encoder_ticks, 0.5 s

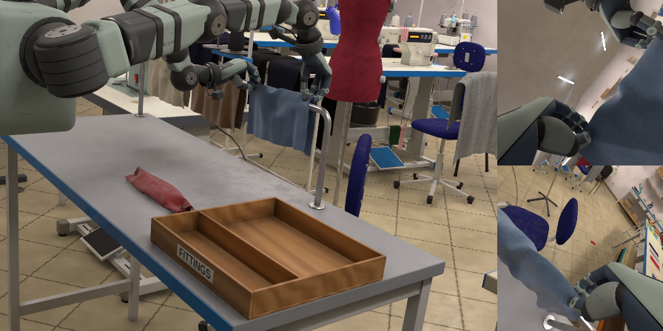R joints 109 -11 14 21 29 -60 -17, 700 -94 1068, -21 1 -98, 98 3 -21, 0, tips 13 35 103, 18 46 105, 4 47 105, -10 44 102. L joints 122 4 28 97 23 66 -5, 680 90 1060, 81 -2 -58, -58 1 -81, 1, tips 14 -35 103, 18 -48 104, 3 -50 104, -10 -49 101. Torso joints 748. Base. Camera -320 -1207 1354, 59 75 -30, 80 -59 9
3294,1923,2211,2290,2373,1370,1860,0,13,35,103,18,46,105,4,47,105,-10,44,102,3431,2094,2371,3151,2314,2802,1994,1,14,-35,103,18,-48,104,3,-50,104,-10,-49,101,748,0,0,2048

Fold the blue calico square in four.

3286,1920,2188,2266,2349,1347,1882,0,14,39,102,18,43,104,3,46,104,-10,43,102,3437,2101,2378,3164,2323,2808,1995,0,13,-37,102,18,-46,104,3,-49,104,-10,-49,101,748,0,0,2048
